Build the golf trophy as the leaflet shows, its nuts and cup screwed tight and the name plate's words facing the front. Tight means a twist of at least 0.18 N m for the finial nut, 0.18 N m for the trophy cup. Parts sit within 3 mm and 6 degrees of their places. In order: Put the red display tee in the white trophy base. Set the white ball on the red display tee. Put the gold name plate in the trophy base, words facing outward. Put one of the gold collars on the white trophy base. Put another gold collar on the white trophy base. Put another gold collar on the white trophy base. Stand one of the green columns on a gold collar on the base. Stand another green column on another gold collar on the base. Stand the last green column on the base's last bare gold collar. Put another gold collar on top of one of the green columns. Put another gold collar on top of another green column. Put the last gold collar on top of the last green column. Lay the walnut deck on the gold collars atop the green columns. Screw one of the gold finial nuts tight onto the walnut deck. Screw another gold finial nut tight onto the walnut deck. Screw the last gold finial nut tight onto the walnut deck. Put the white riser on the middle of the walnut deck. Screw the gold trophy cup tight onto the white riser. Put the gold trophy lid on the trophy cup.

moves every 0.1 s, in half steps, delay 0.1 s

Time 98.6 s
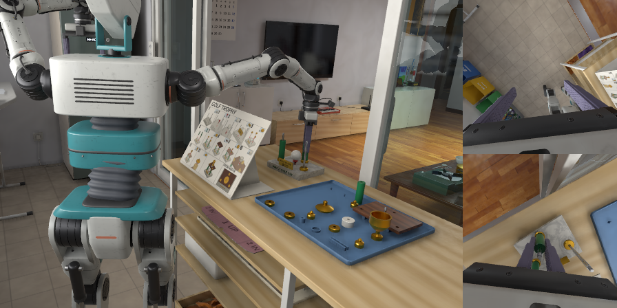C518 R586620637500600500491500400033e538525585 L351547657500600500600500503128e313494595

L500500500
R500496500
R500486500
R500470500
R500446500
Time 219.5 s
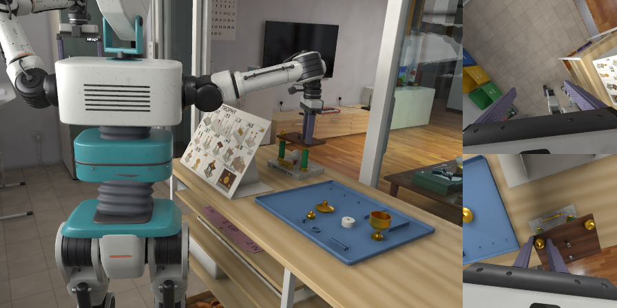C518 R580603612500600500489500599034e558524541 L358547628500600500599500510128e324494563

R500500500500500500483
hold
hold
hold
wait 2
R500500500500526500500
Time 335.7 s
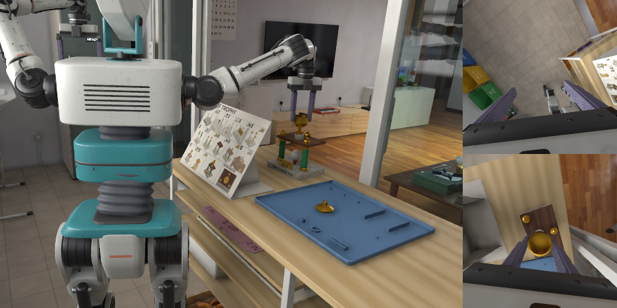C518 R575586629500600500599500517059e550513559 L358547628500600500599500510128e324494562

R500504500498602501500
R500504500500602500500
R500504500500602500500
R500504500501602502500e494490505
R500502500501600502500
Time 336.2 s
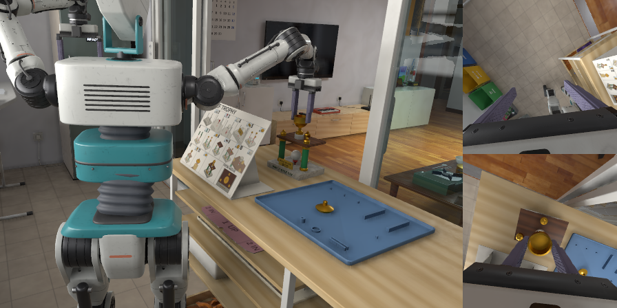C518 R575586629500600500561500421059e546509561 L358547628500600500599500510128e324494562

R500502500501600502500
R500502500500602500500
R500502500500602500500
R500504500500602500500
R500504500500600500500
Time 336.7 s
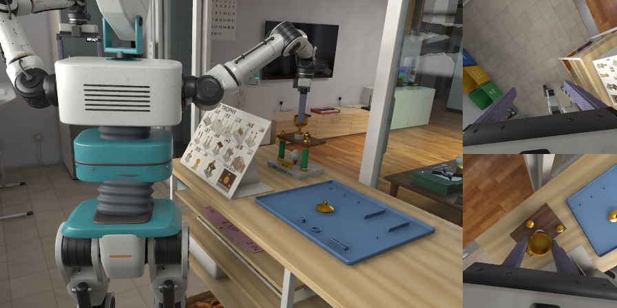C518 R575586629500600500469500405059e543505564 L358547628500600500599500510128e324494563

R500504500500600500500
R500504500500602500500
R500502500500604500500
R502502499500606500500
R500502497498600501500
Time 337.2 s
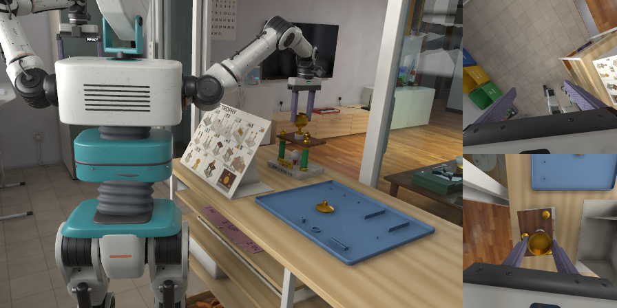C518 R575586630500600501404500470060e537501567 L358547628500600500599500510128e324494562

R500502497498560501500
R500500497498522501500
R499500498
hold
R500500500500504500511
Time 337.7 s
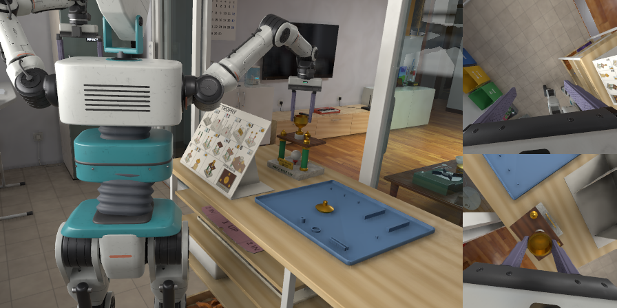C518 R575587630500600500401500516060e534499570 L358547628500600500599500510128e324494562

hold
hold
hold
hold
R500500500
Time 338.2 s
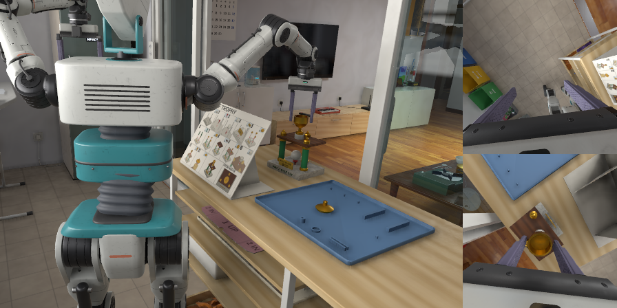C518 R575587630500600500402500518071e534499570 L358547628500600500599500510128e324494563

R500498500
R500488500
R499474496
R501466473500498500500
R504470446
R507492423500496500500
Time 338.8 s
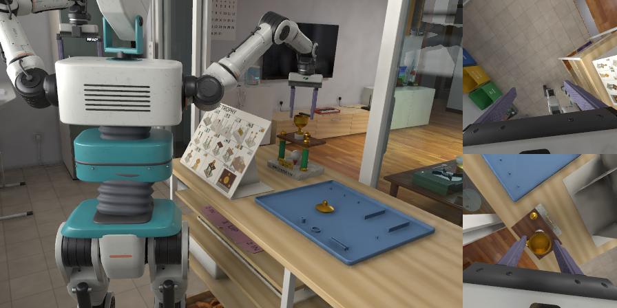C518 R575582627500600500402500518071e534496567 L358547628500600500599500510128e324494563

R508518408498494501500
R511536406498494501500
R513546407499492498492e515492432
R510548410499492498500e513496439
R511550411498492501475
